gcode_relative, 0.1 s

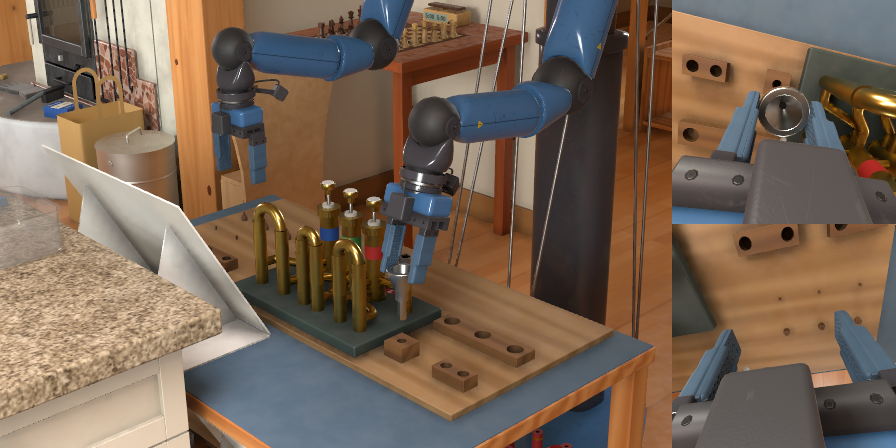R 549 -242 173, 0 0 -100, 0 -100 0, 94. L 612 246 148, 30 1 -95, 3 -100 0, 46. Base. Camera 1667 1336 829, -60 -71 -37, -75 66 -3

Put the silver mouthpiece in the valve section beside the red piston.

T2 G91 G1 X-11.5 Y-10.6 Z20.1 A0.0 B0.0 C0.0 S39.5
